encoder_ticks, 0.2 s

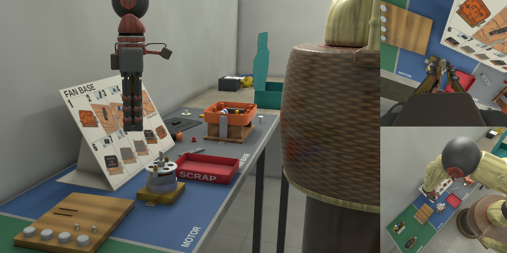R joints -33 26 38 92 1 24 -4, 483 294 174, 1 1 -100, 59 -81 -1, 12. Torso joints 413. Base. Camera -88 995 414, 49 -83 -27, -86 -51 0
1675,2338,2476,3089,2059,2323,1997,12,413,0,0,2048

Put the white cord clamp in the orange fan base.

1729,2300,2499,3141,2046,2293,1984,8,413,0,0,2048
